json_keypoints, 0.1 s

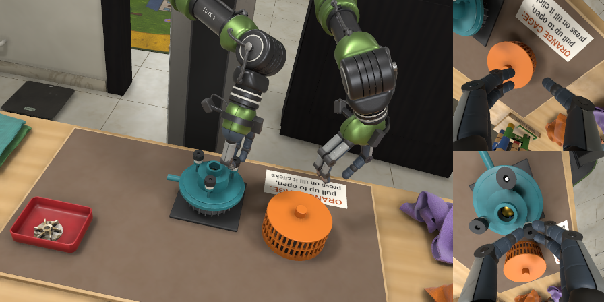R 483 7 133, -9 6 -99, -84 53 11, 12, tips 0 -15 145, 12 14 146, -12 15 146. L 549 207 160, 7 -22 -97, -27 93 -23, 45, tips 0 32 145, 12 -30 146, -12 -30 146. Base. Camera 1149 -153 740, -74 16 -65, 10 99 12
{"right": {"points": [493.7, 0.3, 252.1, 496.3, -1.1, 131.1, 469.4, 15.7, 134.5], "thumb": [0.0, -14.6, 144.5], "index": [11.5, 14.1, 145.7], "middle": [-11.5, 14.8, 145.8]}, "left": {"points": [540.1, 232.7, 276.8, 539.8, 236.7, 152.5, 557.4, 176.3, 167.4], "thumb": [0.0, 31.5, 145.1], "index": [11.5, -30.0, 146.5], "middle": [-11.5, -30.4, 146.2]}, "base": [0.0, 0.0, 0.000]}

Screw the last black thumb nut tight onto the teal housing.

{"right": {"points": [487.1, -5.6, 250.7, 486.2, -2.9, 130.3, 477.3, 14.8, 132.4], "thumb": [0.0, -8.1, 142.3], "index": [11.5, 7.8, 143.7], "middle": [-11.5, 6.8, 142.9]}, "left": {"points": [530.5, 219.0, 271.2, 533.0, 217.3, 146.9, 578.4, 175.2, 165.2], "thumb": [0.0, 31.7, 145.1], "index": [11.5, -30.2, 146.4], "middle": [-11.5, -30.6, 146.2]}, "base": [-0.1, 0.1, 0.000]}
